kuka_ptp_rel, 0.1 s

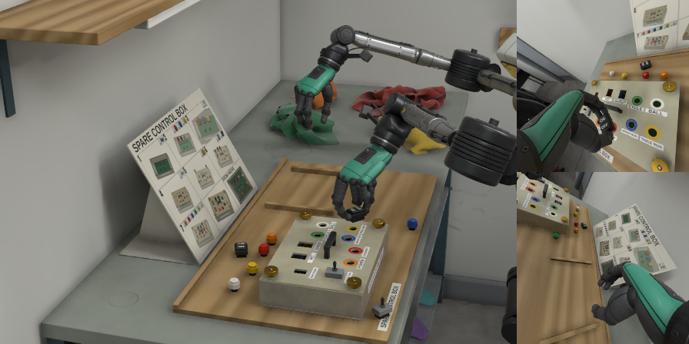R joints 108 39 -77 62 106 -76 -35, 662 -198 185, 0 -1 -100, 54 84 -1, 37, tips 15 21 124, 23 72 125, 6 73 125, -10 40 66, -21 39 60. L joints 147 52 -120 125 82 -96 112, 471 222 154, -2 0 -100, -68 -74 2, 34, tips 15 -23 124, 24 -71 125, 7 -71 125, -10 -41 57, -21 -41 52. Torso joints 170. Base. Camera 162 1782 898, 29 -88 -38, -95 -31 -2

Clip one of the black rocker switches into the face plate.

R: GRIP(36.8)
L: PTP_REL {A1 -1.34, A2 2.34, A3 0.31, A4 -1.98, A5 -1.99, A6 5.61, A7 -10.58}
L: GRIP(19.2)
